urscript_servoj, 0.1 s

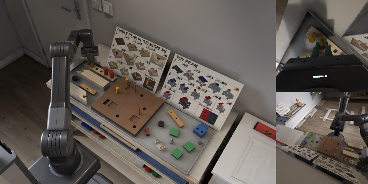R joints -39 71 35 0 74 -6, 667 404 67, 0 0 -100, 70 -72 0, 17. Torso joints 470. Base. Camera -173 -611 1226, 53 39 -75, 59 -80 0
servoj([-0.6763, 1.2398, 0.6054, -0.0015, 1.2930, -0.0965])
rq_move(214)
set_torso([0.470])
set_base([0.000, 0.000, 0.0000])

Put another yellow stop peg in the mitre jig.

servoj([-0.6745, 1.2197, 0.6043, -0.0015, 1.3140, -0.0984])
rq_move(255)
set_base([0.000, 0.000, 0.0001])
